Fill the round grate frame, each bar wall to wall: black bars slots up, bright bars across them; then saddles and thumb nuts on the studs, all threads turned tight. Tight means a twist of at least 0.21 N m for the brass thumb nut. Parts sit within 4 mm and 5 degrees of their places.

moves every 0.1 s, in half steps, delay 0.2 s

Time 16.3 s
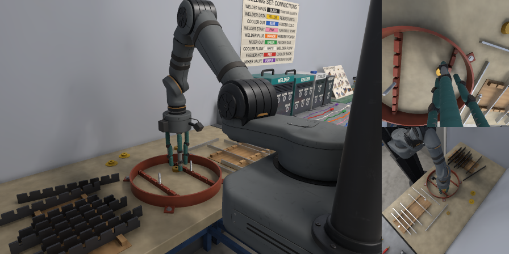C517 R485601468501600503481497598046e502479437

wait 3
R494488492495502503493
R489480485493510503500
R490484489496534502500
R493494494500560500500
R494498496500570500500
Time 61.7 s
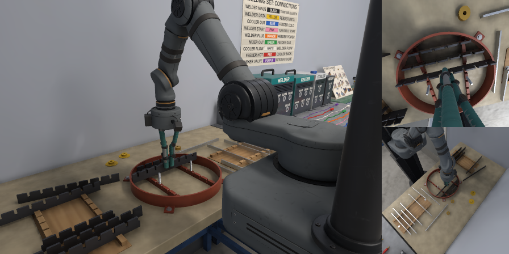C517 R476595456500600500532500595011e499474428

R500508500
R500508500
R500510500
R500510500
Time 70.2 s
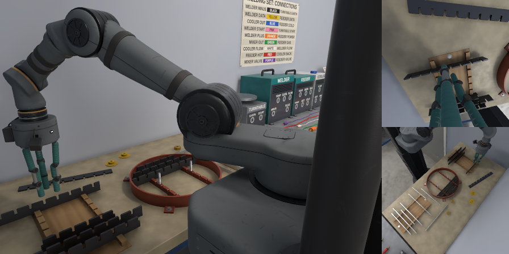C517 R397589406500600500533500594029e448491388

R503526501497500499500
R503530501
R501528502
R502524499
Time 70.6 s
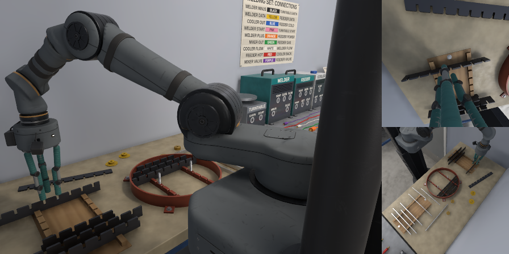C517 R398593406500600499533501594029e447492389

R502520499
R500512500
hold
hold
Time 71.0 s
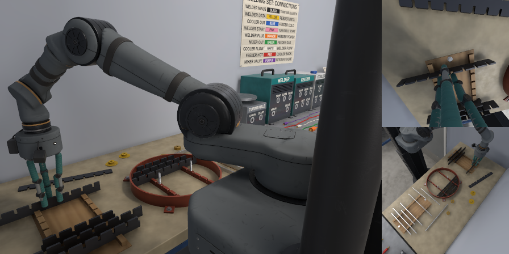C517 R398598407500600499533501594029e446495390

R500500500500500500471
hold
hold
hold
hold
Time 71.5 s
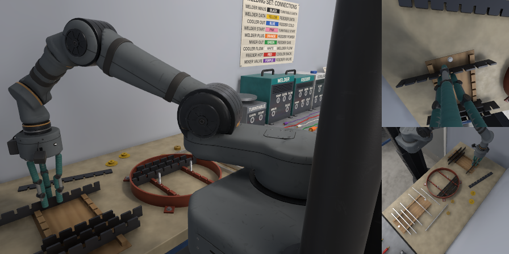C517 R398598407500600499533501594024e446495390

hold
hold
hold
hold
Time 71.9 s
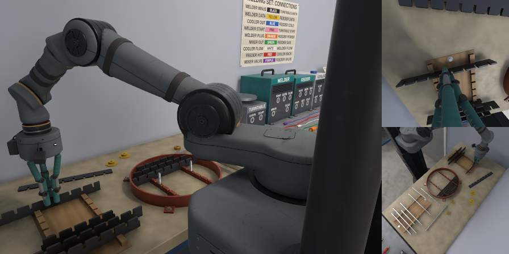C517 R398598406500600499533501594011e446495390

hold
R498476501
R504450503
R519432507501500502500
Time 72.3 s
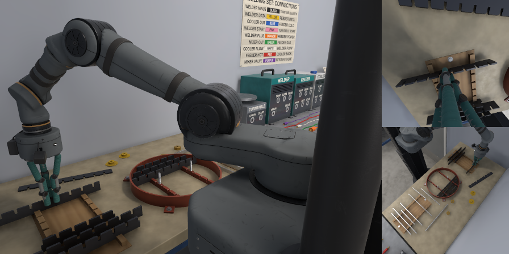C517 R398598406500600499533501594011e446495390

R543428511
R570452522
R592482532
R602498534499500498500
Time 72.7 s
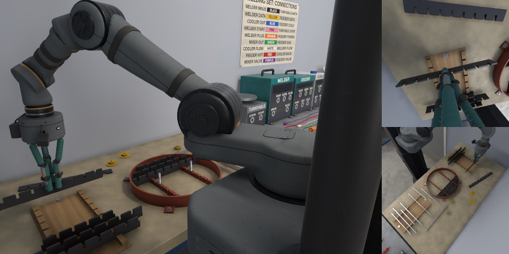C517 R402585408499600500533501595011e452485390

R603498531
R602498530
R603498531
R602498534
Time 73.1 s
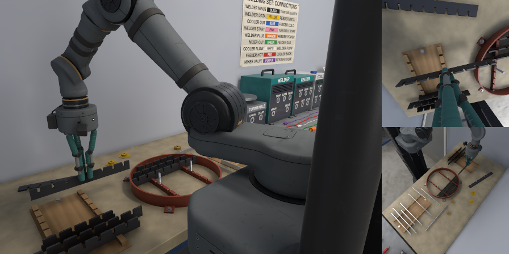C517 R424584415499600500532501595011e466474394

R602498534499500498500
R601498532
R601498532
R601498532
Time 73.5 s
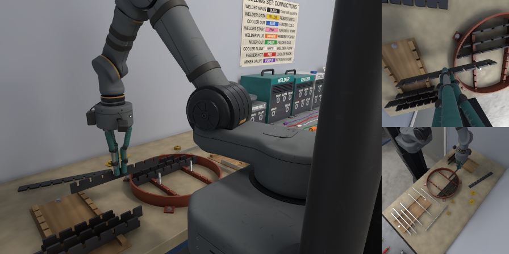C517 R443584422499600500532501595011e480467399

R601498532
R601498532
R600498530
R593504529502500499500
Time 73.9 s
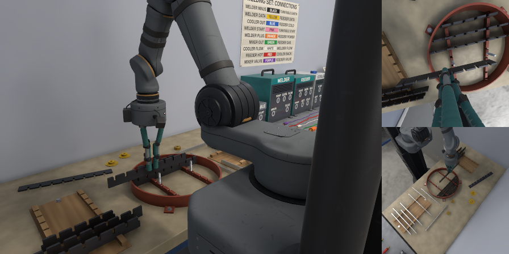C517 R469584430499600500532501595011e494463404

R581512526
R551522516499500498500
R520528506
R504520503
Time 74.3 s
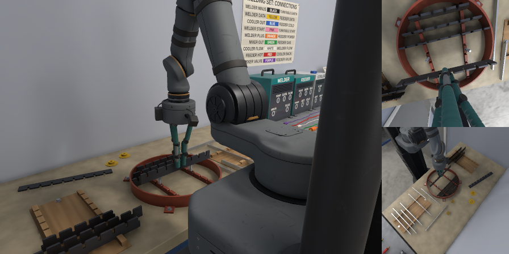C517 R489585436499600501532500595011e507462409

hold
hold
hold
hold
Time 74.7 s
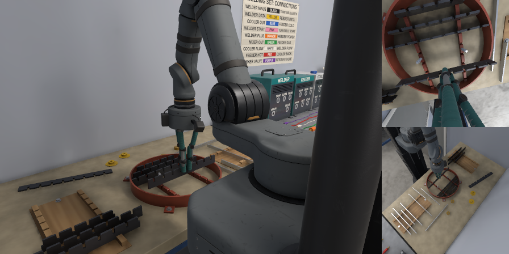C517 R492589437500600500532500595011e506464414

hold
hold
hold
R500502500
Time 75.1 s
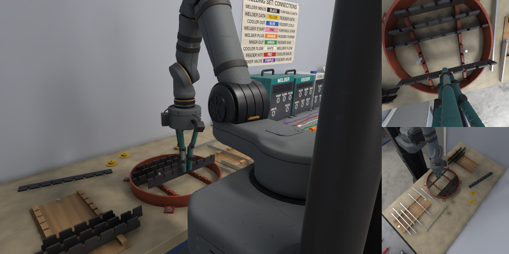C517 R492589437500600500532500595011e506463414

R500506500
R498506501
R497504499
R497506499
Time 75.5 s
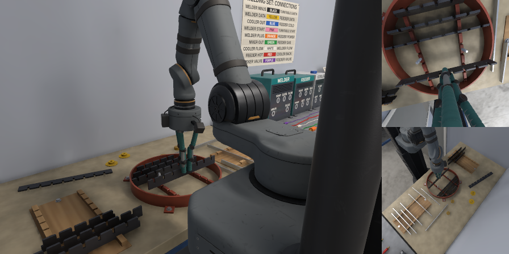C517 R492590437500600500532500595011e506464414

R500508500
R502510499
R503508496
R503506496
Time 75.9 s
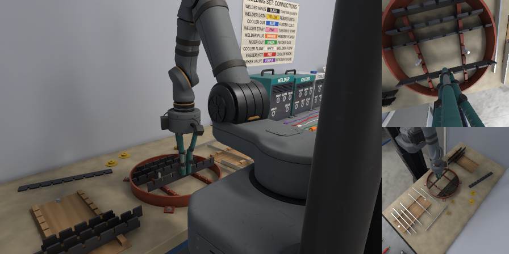C517 R492592438500600500532500595011e505465416

R503508496
R503508496
R503508496
R502508499
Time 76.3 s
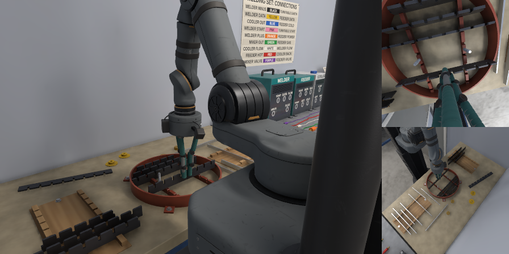C517 R492595437500600500532500595011e504466417

R502508499
R500508500
R500510500
R500510500
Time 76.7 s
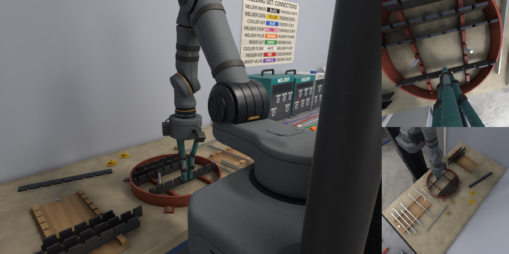C517 R493597436500600500532500595011e503467419

R500510500
hold
R500502500
hold
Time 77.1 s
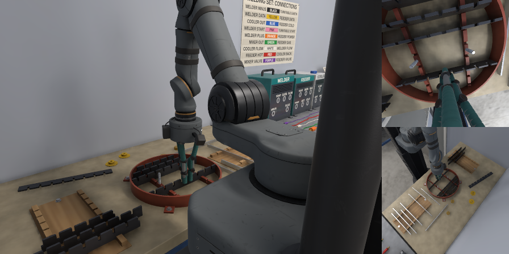C517 R493599436500600500532500595011e502469421

hold
R500498500
hold
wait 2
R500500500500500500515
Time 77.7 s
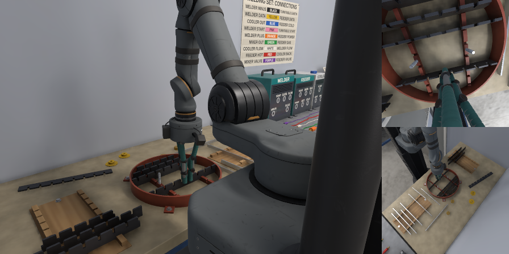C517 R493599436499600500532500595011e502469421

hold
hold
hold
hold
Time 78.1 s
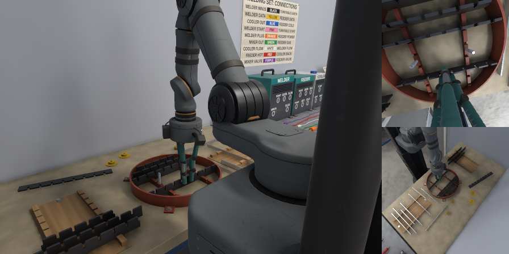C517 R493599437500600500532500595021e502469421

hold
R500480500
R496458497
R484444481500500500503
R469442462
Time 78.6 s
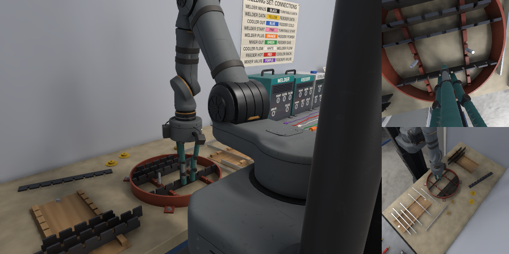C517 R493597437500600500532500595026e503468420

R451462441
R438488428
R433500423
R433500423
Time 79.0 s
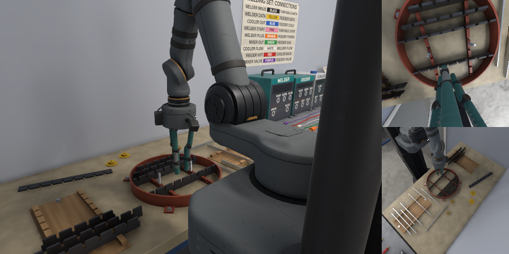C517 R488587431499600501532500595026e503461405

R436500424500498500500
R435500422
R433500423
R433500423
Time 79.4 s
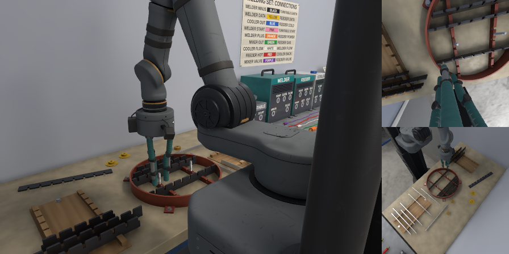C517 R472586412500600501531499595029e493460394

R435500422
R436500424
R434500425
R436500424
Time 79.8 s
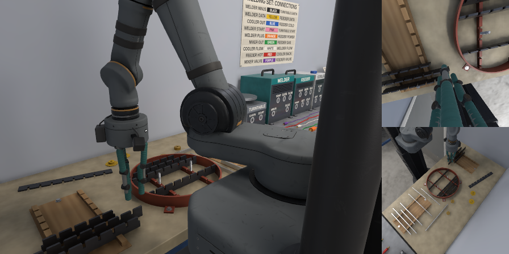C517 R457586394500600501531499595029e483461382

R440502429
R447506439
R463514458
R480520476
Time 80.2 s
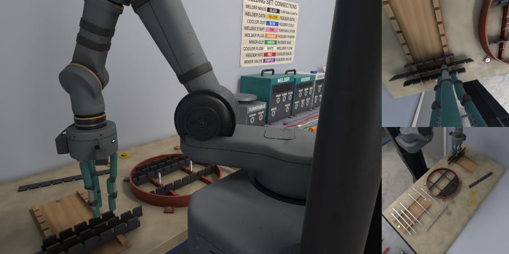C517 R443586378500600501531499595029e474463371

R491512491
hold
R500500500
hold
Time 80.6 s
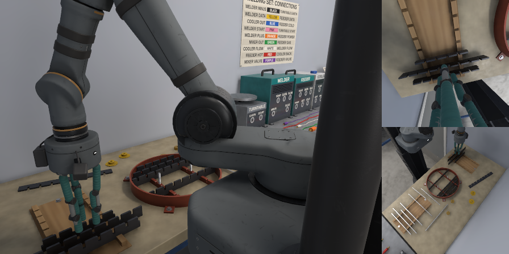C517 R437589371500600500531500595029e468466367

hold
hold
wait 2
R499514503
R495526504
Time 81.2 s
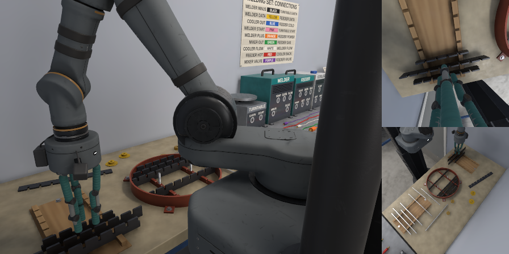C517 R437589371500600500531500595029e468465367

R495530503
R496528502500502500500
R500524500
R500520500
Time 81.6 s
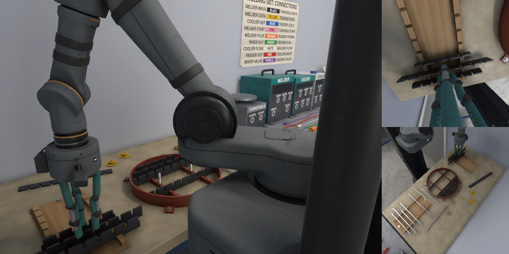C517 R436594372500600500531500595029e464468368

R500512500
R500504500
hold
R500500500500500500471
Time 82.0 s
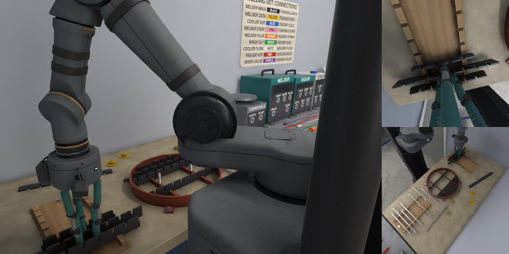C517 R436598372500600500532500595029e460471368

R500500500
hold
hold
hold
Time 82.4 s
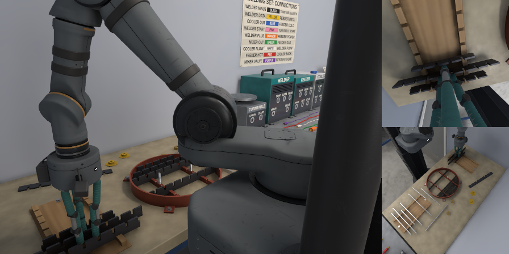C517 R436599372500600500532500595021e460471368

hold
hold
hold
hold
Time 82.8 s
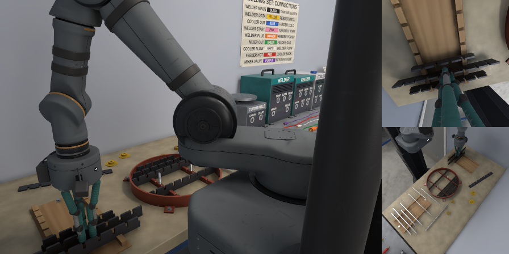C517 R436598372500600500532500595011e460471368

hold
R500476500
R502448504
R508430518
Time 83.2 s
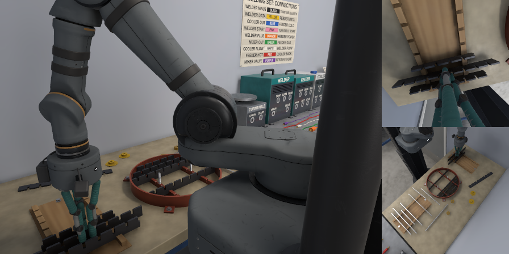C517 R436599372500600500532500595011e460471368

R522428538
R539454564
R551484585
R555498594
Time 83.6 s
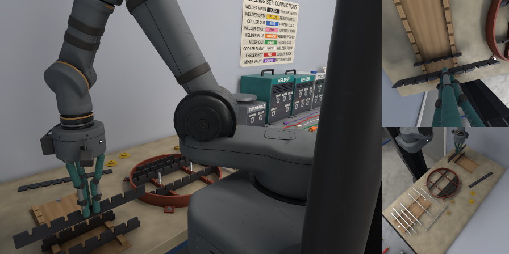C517 R440584378499600500532500595011e472463369

R556500595
R557500593
R557498593
R557498593
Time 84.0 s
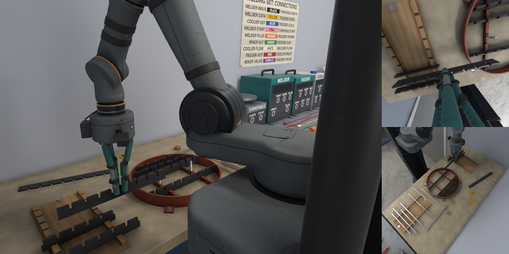C517 R452583398500600500532500595011e481461382

R557498593
R557498593
R555498594
R555498594
